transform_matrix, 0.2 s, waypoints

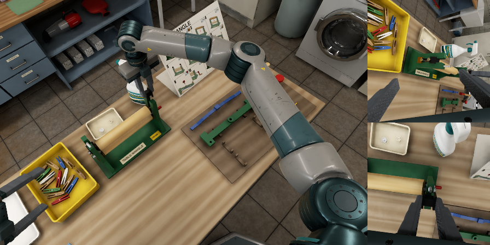R 657 -532 269, 0 0 -100, -49 -87 0, 28. L 798 -76 299, 1 -79 -62, 1 -62 79, 128. Base. Camera 313 -73 994, 20 -45 -87, -94 -34 -4
right matrix: 0.873 -0.488 -0.002 0.657 -0.488 -0.873 0.002 -0.532 -0.003 -0.001 -1.000 0.269; gripper: 0.028
left matrix: 1.000 0.010 0.011 0.798 0.015 -0.617 -0.787 -0.076 -0.001 0.787 -0.617 0.299; gripper: 0.128
base: 0.000 0.000 0.000

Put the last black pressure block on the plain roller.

right matrix: 0.880 -0.474 -0.003 0.656 -0.474 -0.880 0.003 -0.532 -0.004 -0.001 -1.000 0.260; gripper: 0.000
left matrix: 1.000 0.010 0.011 0.797 0.015 -0.618 -0.786 -0.076 -0.001 0.786 -0.618 0.299
